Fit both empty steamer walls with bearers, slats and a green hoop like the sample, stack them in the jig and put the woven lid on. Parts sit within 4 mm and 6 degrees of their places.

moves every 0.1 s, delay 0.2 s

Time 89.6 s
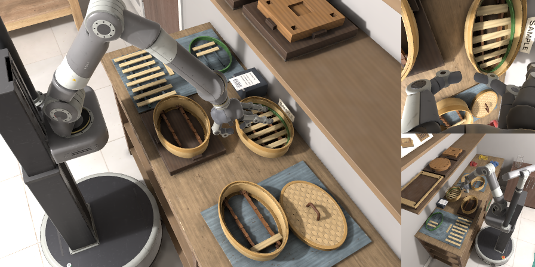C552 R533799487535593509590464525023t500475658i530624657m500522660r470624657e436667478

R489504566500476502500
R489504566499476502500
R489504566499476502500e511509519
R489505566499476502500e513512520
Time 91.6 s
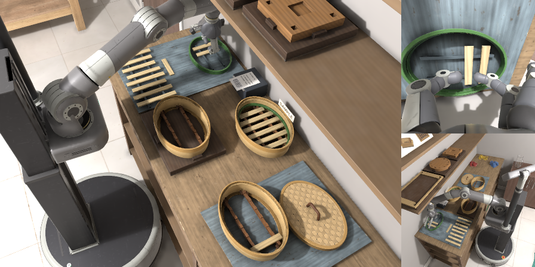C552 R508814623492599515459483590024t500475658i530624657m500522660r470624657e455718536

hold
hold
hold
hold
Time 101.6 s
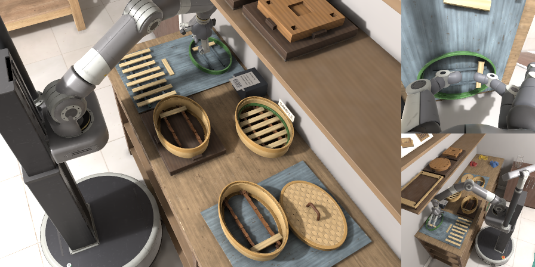C552 R497806616489597520460477589023t500475658i530625657m500522660r470624657e453698523

R512516532498501498500
R509514523499500498500
R505513516500500498500
R503508508
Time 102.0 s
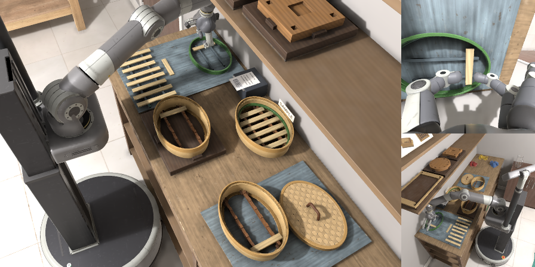C552 R502811630491598516460482590023t500475658i530625657m500522660r470624657e452719540

R502503502500500499500
hold
hold
hold
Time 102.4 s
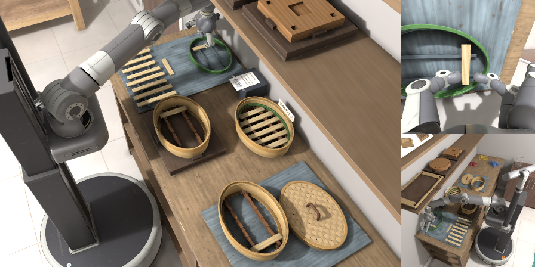C552 R503815635493599515459483590023t500475658i530625657m500522660r470624657e451728545

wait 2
R499507500500499500500
R499514500500498500500
R499517500
R500514500
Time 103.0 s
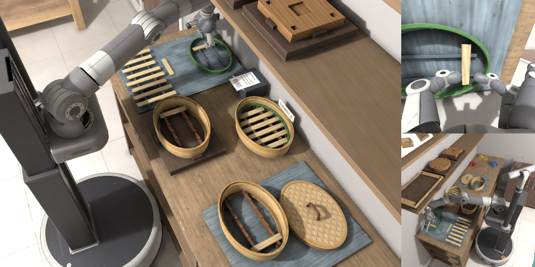C552 R503816634493599516459483589023t500475658i530625657m500522660r470624657e451728545

R500511500
R500508500
R500504500
R500502499
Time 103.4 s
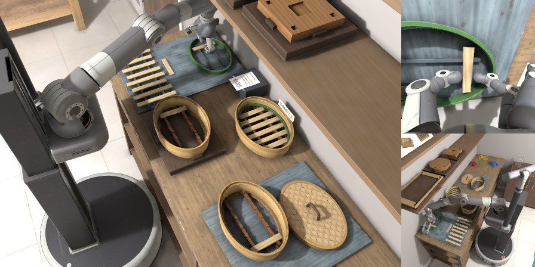C552 R503823634492599515458483589023t500475658i530625657m500522660r470624657e452732546

hold
R500500500
hold
Rt500505500m500495500
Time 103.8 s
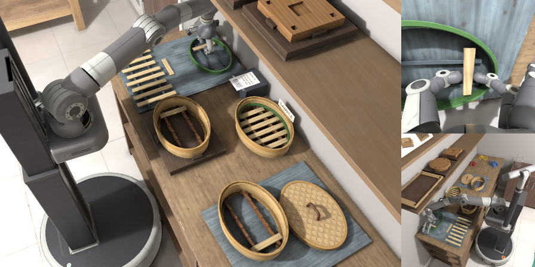C552 R503824634493599515458483589023t500475658i530625657m500522660r470624657e452732546

hold
Rt500505500m500495500
Rt500504500m500495500
Rt500499500i500499501m500498499
Rt500500499i500494505m500496498r500494505
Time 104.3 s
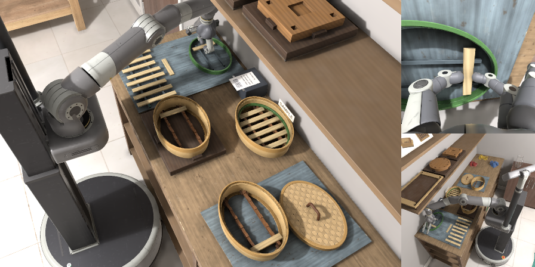C552 R503824634493599515458483589016t500479658i530625657m500518660r470624657e452732546

Ri500493506r500493506
Rt500503499i500492506m500495498r500492506
Ri500492506r500492506
Ri500493505m500496498r500492505
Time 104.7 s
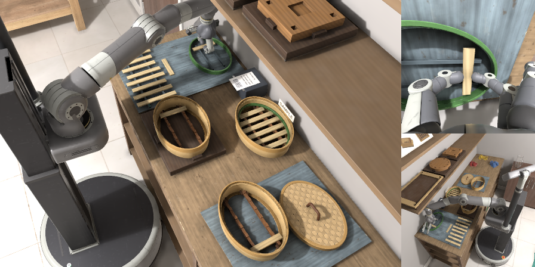C552 R503824634493599515458483589015t500479658i530620661m500517660r470620661e452732546

Rt500502499i500493504r500494504
Ri500495503r500496503
hold
hold
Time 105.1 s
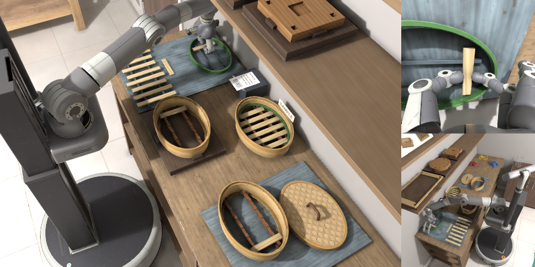C552 R503824634493599515458483589014t500479658i530611667m500517661r470611667e452732546

R500500500
R500498500
R500496500
R500490497501501500500
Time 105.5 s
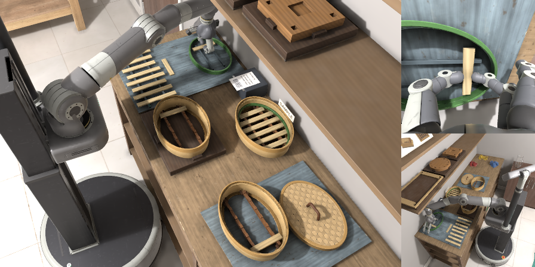C552 R503824634493599515458483589014t500479658i530608669m500517661r470609669e452732546

R499481492501504500500
R498476484501509500500
R497480476501514501500
R497484470502517501500
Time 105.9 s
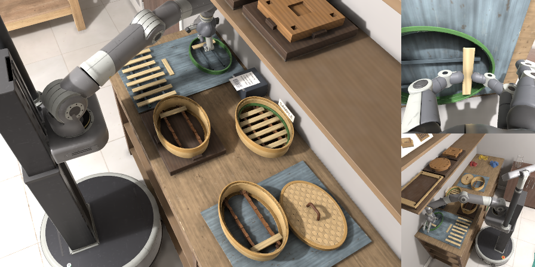C552 R502818632493598517462482591014t500479658i530608669m500517661r470609669e452726543

R496486467502519501500
R495485462502522501500
R494486456502525501500
R494486450503528500500
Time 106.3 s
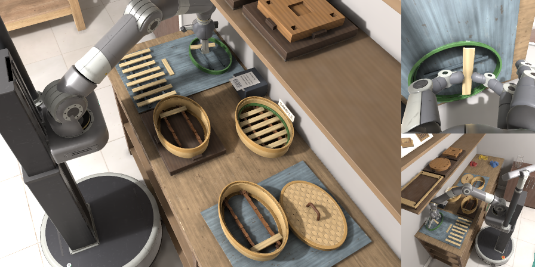C552 R501811619498598521488479597014t500479658i530608669m500517661r470609669e452705532

R493487445503532500500
R492488441503535500500
R493490438503536499500
R492490437503537498500
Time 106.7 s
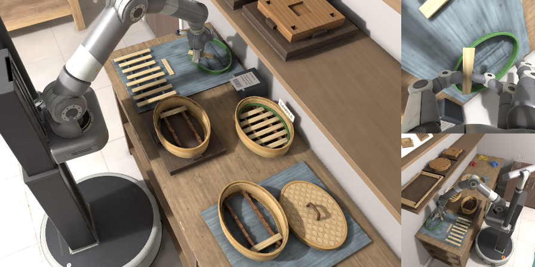C552 R499805596509596525533474591014t500479658i530608669m500517661r470609669e443683518

R492491437502537498500
R492492438501536498500
R493494441501535498500
R493495444500534497500
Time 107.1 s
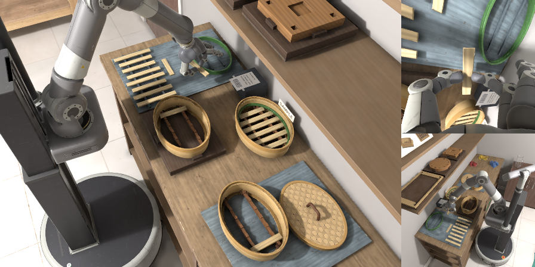C552 R497801568526594520576467557014t500479658i530608669m500517661r470609669e426668509

R494496446499533497500
R494496448499532497500
R495497447499532497500
R496498447498533497500
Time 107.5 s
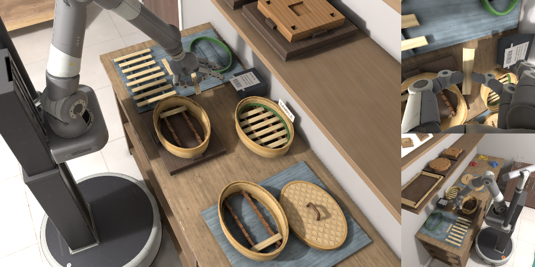C552 R494798543537593506592463511014t500479658i530608669m500517661r470609669e411661508

R496499446497534497500
R496500442496536497500e485507525
R496501439495537497500e491510530
R496502439495538497500
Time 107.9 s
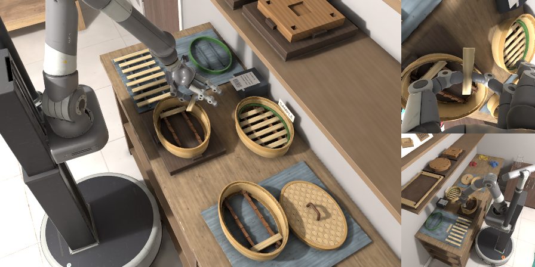C552 R492797518538591486584459464014t500479658i530608669m500517661r470609669e402660511

R497505441495536497500
R498509449495531498500
R499512460496524499500
R500514475497515500500
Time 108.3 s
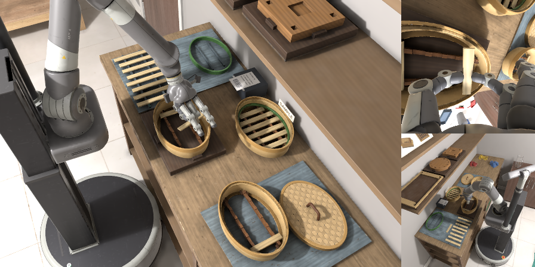C552 R490799491528589463551454428014t500479658i530608669m500517661r470609669e402665521

R500512487498507500500
R500506496
R500501500499500500500
R500500500
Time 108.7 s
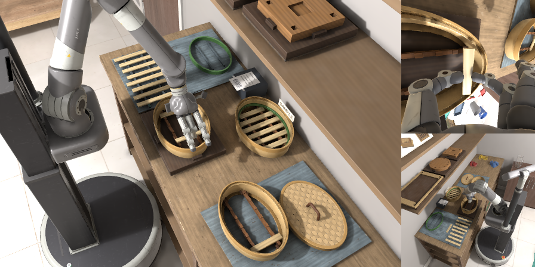C552 R489804482520587456536451420014t500479658i530608669m500517661r470609669e410671529

hold
hold
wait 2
R501510498
R503520496
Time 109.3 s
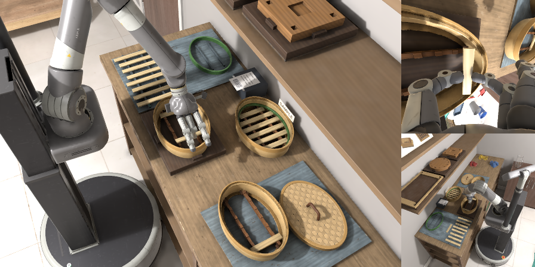C552 R489804482520587455536451421014t500479658i530608669m500517661r470609669e410672530

R504521496
R503517497
R500511498
R500506500
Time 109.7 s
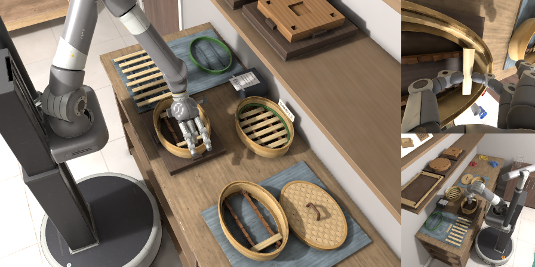C552 R491811480520587455536451421014t500479658i530608669m500517661r470609669e416676533

R499502501
R499501502r500499500
Rt500501500m500499500
Rt500499500m500501500r500501500
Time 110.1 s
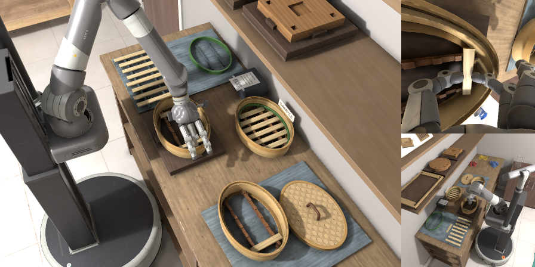C552 R491814480520587455536451421014t500479658i530608669m500517661r470609669e418678534

Rt500497500m500502500r500501500
Rt500496500m500504500
Rt500497500i500507496m500505500r500506496
Ri500511492r500511492
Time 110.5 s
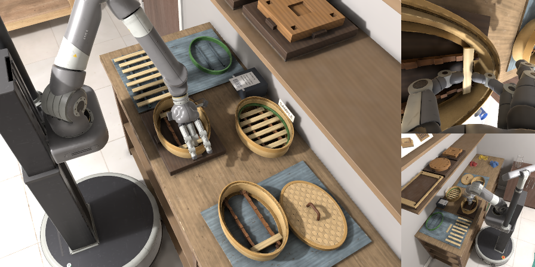C552 R491815480520587455536451421016t500478658i530608669m500517661r470609669e418678534

Ri500512491r500512491
Ri500509493r500509493
Ri500506495m500500499r500505495
hold
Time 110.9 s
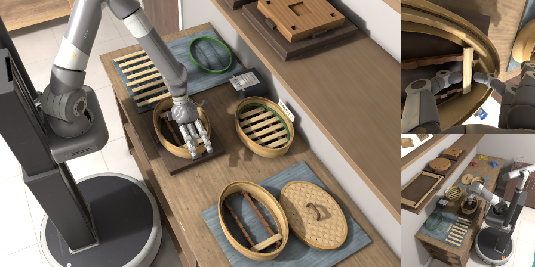C552 R491815480520587455536451421023t500476658i530618662m500522661r470619662e418678534

Rr500503497
Ri500501499r500503497
R500498500r500503497
R500486500r500503497
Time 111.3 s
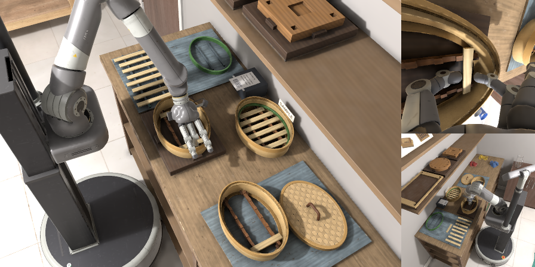C552 R491815480520587455536451421024t500475658i530624658m500522660r470620661e418678534

R498473503r500503497
R490468519501500500500r500503497
R481470538502500501500
R474478551503500502500r500507494
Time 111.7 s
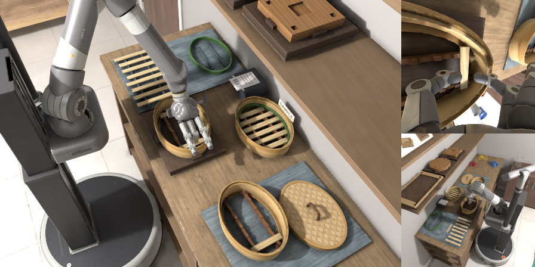C552 R491810481520587455536451421024t500475658i530624657m500522660r470619662e413674532

R471487557503500502500e466489493
R470493559503500502500r500507493
R469496560504500502500r500503497
R469498559504500503500r500502498
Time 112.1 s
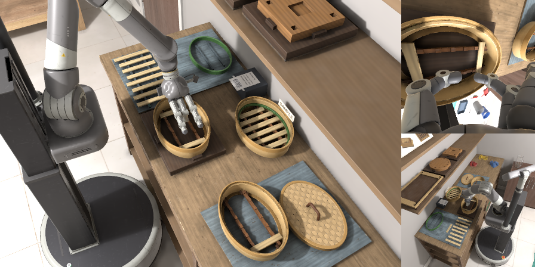C552 R480799501519589460537455419024t500475658i530624657m500522660r470622660e396667527

R469499559504499503500r500503497
R470500560504499503500r500504496
R469501560504500502500
R469503560504500502500
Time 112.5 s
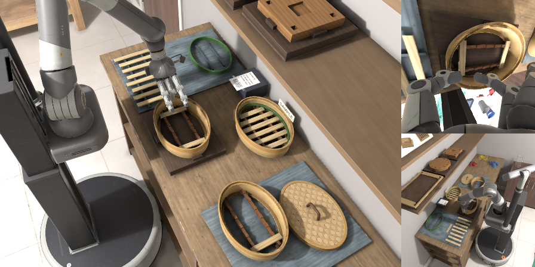C552 R466797527517592465539461417024t500475658i530624657m500522660r470622659e386667527

R469504560504500503500
R469505560505500503500
R469505560505499503500
R469506560505499502500
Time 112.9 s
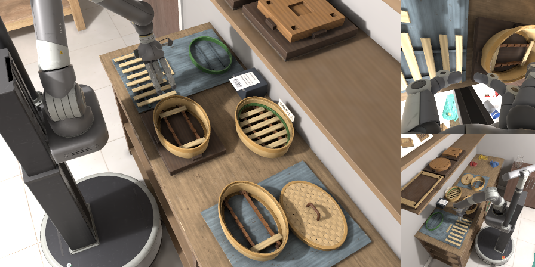C552 R454798550515594469540465415024t500475658i530624657m500522660r470622660e379670532

R469508560505500502500
R469510559505500503500
R470511559505499503500
R470513558504499502500
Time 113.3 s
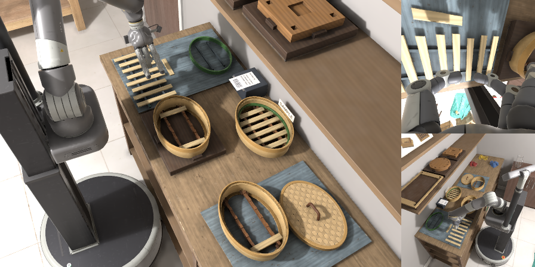C552 R438801580512596475541472413024t500475658i530624657m500522660r470622660e375676539

R470515557504500502500
R474518550505500502500
R479520541504500502500
R486519526503499502500
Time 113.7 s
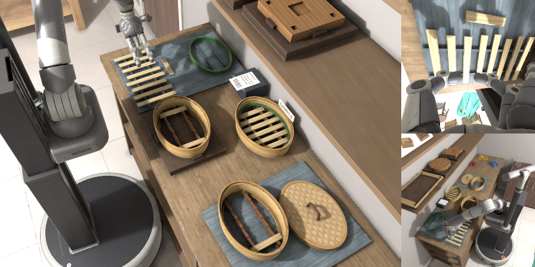C552 R425806605510598480543478412024t500475658i530624657m500522660r470622660e371686549

R492517515
R498510506502500500500
hold
hold
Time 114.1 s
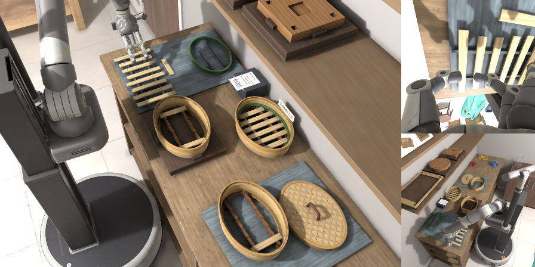C552 R418814618508598483544481412024t500475658i530624657m500522660r470622660e371695556

hold
hold
hold
hold
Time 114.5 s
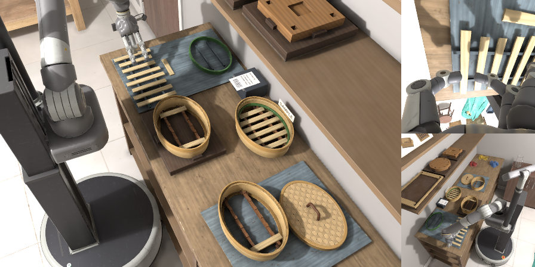C552 R418815618508598484544482412024t500475658i530624657m500522660r470622660e371695556

R498504500500501500500
R496507501500502501500
R497508501
R500508500
R500511499
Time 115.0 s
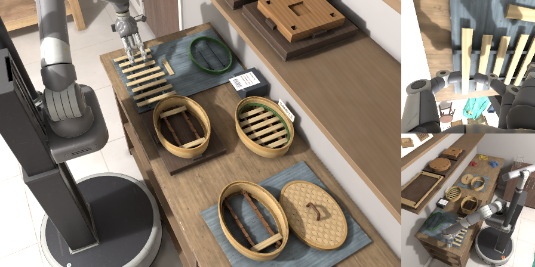C552 R417817618507598484542483411024t500475658i530624657m500522660r470622660e371696557

R500513500
R500511500
R500507500
R500504499
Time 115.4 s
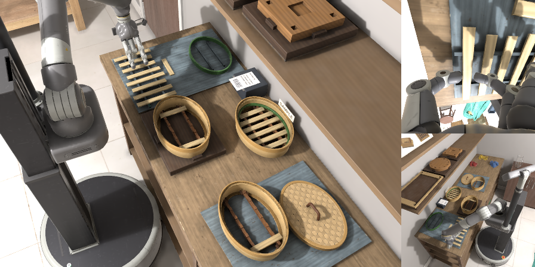C552 R417822618507598484542483411024t500475658i530624657m500522660r470622660e371698558

R500503499
hold
R500500500
Rt500504500m500496500r500503497
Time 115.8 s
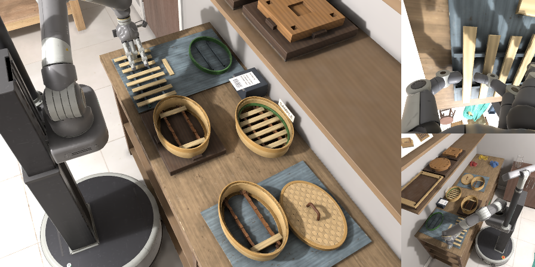C552 R417824618507598484542483411024t500475658i530624657m500522660r470622660e371700559

Rt500505500m500495500
Rt500505500
Rt500504500m500495500
Rt500499499m500498499r500503497
Rt500500499i500494505m500497498r500500499
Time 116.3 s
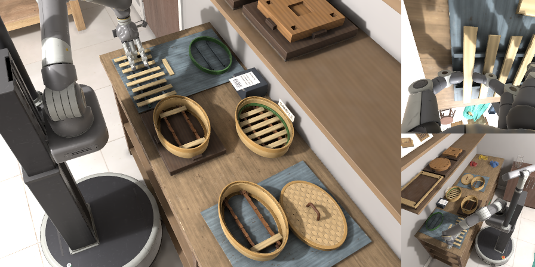C552 R417824618507599484542483411016t500479658i530624657m500519660r470621660e371700559

Ri500493506r500498502
Rt500502499i500492506m500497499r500498502
Ri500492506r500499501
Ri500492506r500499501
Rt500502499i500494504
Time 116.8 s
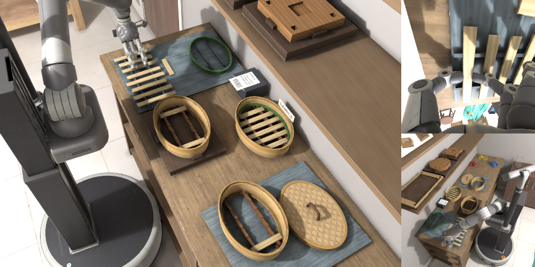C552 R417824618507599484542483411015t500479658i530618663m500517659r470617664e371700559

Ri500495503r500499501
hold
hold
hold
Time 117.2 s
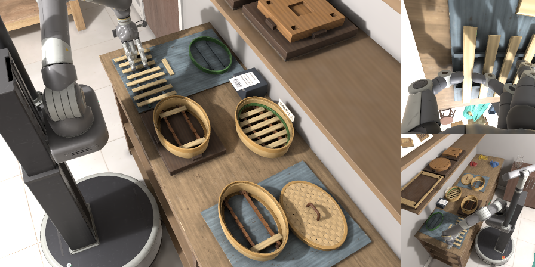C552 R417824618507599484542483411015t500479657i530609669m500517660r470616665e371700559

R500499500
R500497500
R501494499
R504488493
R508481484
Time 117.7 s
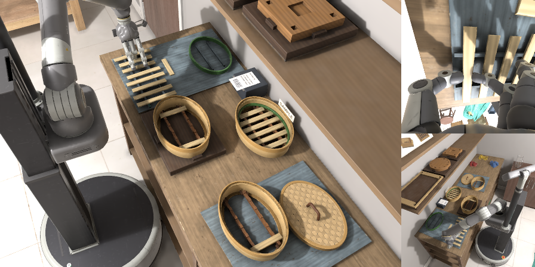C552 R417823618507599484542483411015t500479657i530608669m500517660r470615665e371699559

R517478468
R525479453
R529481446
R530483444499501499500
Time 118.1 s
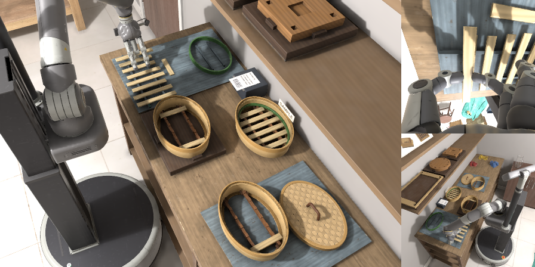C552 R423815608507599485542483411015t500479657i530608669m500517660r470615665e372691554

R530485444e508476476
R530486444
R530486443
R531487443
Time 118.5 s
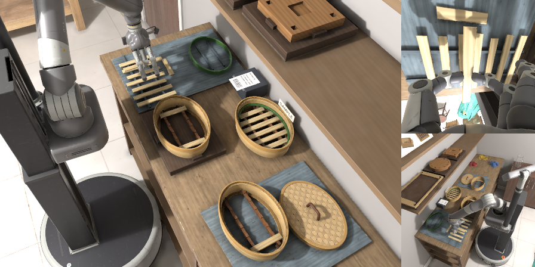C552 R434809587507599485541483411015t500479657i530608669m500517660r470615665e377678542

R531488443498500500500
R531489443
R531490443
R531491443
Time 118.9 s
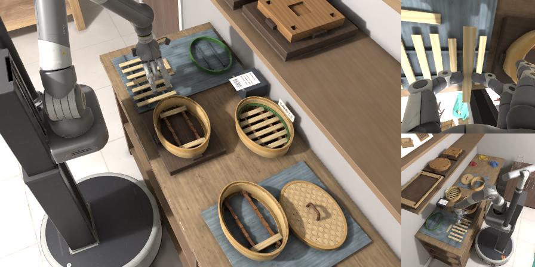C552 R450803559507598484541483411015t500479657i530608669m500517660r470615665e384668530

R531493443499501499500
R531494443
R531496442
R530499444
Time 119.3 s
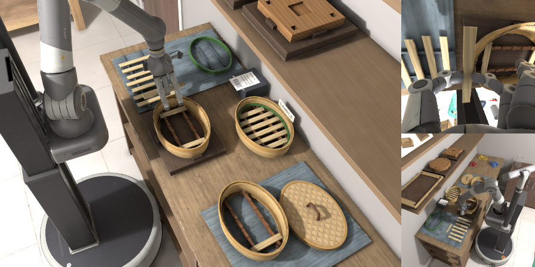C552 R463799533507598484541482410015t500479657i530608669m500517660r470615665e392662519

R527504451
R522508459
R515512473
R508513486
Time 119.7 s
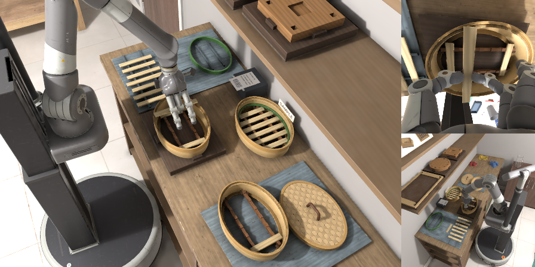C552 R476800510507598484541482410015t500479657i530608669m500517660r470615665e401661513

R503509495
R501503499499500499500
hold
hold
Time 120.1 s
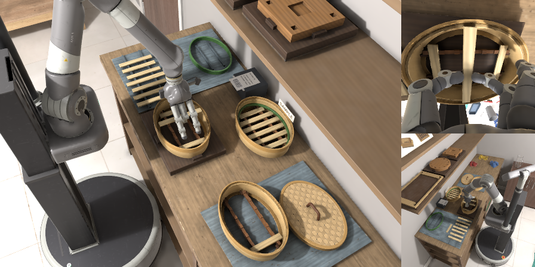C552 R479804505507598483541482410015t500479657i530608669m500517660r470615665e407663515

hold
hold
hold
R499511500
R498523500
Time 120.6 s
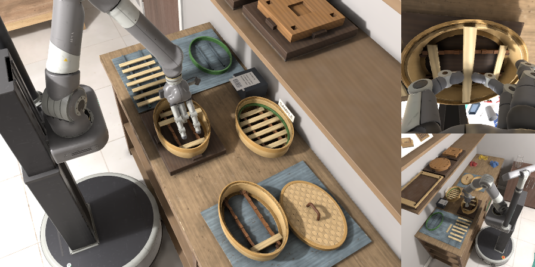C552 R479804505508598483540481411015t500479657i530608669m500517660r470615665e407663515

R498525500t500502500m500496498
R499520500
R499512500500500500500
R499506501
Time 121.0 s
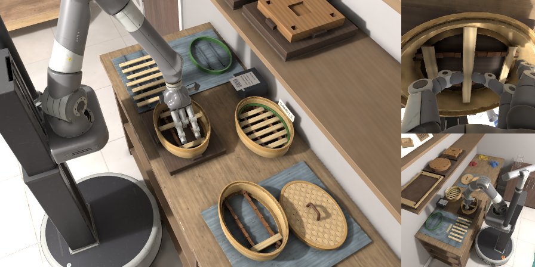C552 R478813505508598482540481411015t500479658i530608669m500517660r470615665e411667520

R499503502
Rm500497499
R500500501t500501500m500499500
Rt500499500m500501500
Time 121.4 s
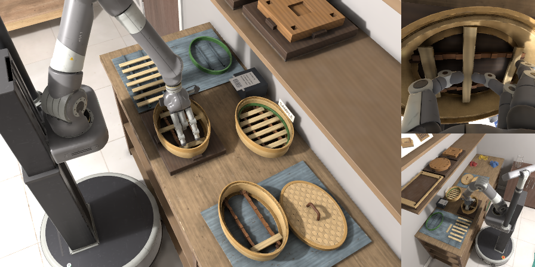C552 R478816505508598482541480411015t500479658i530608669m500517660r470615665e414669522

Rt500497500m500502500
Rt500496500m500504500
Ri500505497m500504500r500503498
Ri500510493r500506495
